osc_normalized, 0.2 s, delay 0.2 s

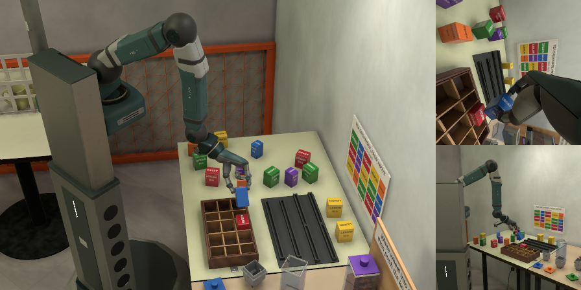R 198 -469 157, -33 -54 -77, 85 -52 1, 22, tips 14 20 124, 15 71 125, 6 44 67. Base. Camera -827 -1345 1356, 58 55 -60, 68 -73 -2

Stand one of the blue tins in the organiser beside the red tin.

[-0.005, -0.002, -0.017, 0.000, 0.000, 0.000, 0.85, 0.000, 0.000, 0.000, 0.000, 0.000, 0.000, 0.000, 0.000, 0.000, 0.000, 0.000, 0.000]
